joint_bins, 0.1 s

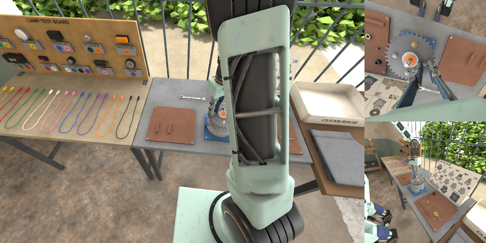R joints -32 32 -33 113 26 43 133, 474 42 134, 0 1 -100, -51 86 1, 17. Torso joints 415. Base. Camera -8 143 711, 57 6 -82, 11 -99 0

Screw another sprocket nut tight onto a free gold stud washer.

135 126 138 128 120 126 96 32 128 128 128 128
